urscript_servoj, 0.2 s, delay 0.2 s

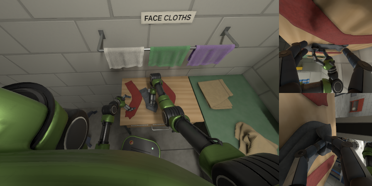R joints -24 34 50 4 -99 -165, 462 -7 838, -82 -13 -56, -55 -9 83, 0, tips 0 -9 144, 12 6 147, -12 7 148. L joints 11 -30 124 24 -39 -154, 415 168 873, 40 -57 -72, 84 54 4, 94, tips 0 56 146, 12 -55 147, -12 -55 147. Torso joints 648. Base. Head 14 60. Camera 98 17 1637, 48 12 -87, 24 -97 0
servoj([-0.4233, 0.5858, 0.8733, 0.0729, -1.7240, -2.8768]) # right
rq_move(255) # right
set_thumb([0.000, -0.009, 0.144]) # right
set_index([0.012, 0.006, 0.147]) # right
set_middle([-0.012, 0.007, 0.148]) # right
servoj([0.1921, -0.5250, 2.1605, 0.4155, -0.6794, -2.6804]) # left
rq_move(64) # left
set_thumb([0.000, 0.056, 0.146]) # left
set_index([0.012, -0.055, 0.147]) # left
set_middle([-0.012, -0.055, 0.147]) # left
set_torso([0.648])
set_base([0.000, 0.000, 0.0000])
set_head([0.2434, 1.0464])

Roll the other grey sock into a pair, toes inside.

servoj([-0.4229, 0.5930, 0.8562, 0.0727, -1.7154, -2.8809]) # right
set_thumb([0.000, 0.017, 0.129]) # right
set_index([0.012, -0.017, 0.135]) # right
set_middle([-0.012, -0.017, 0.135]) # right
set_thumb([0.000, 0.057, 0.146]) # left
set_base([0.000, 0.000, 0.0002])
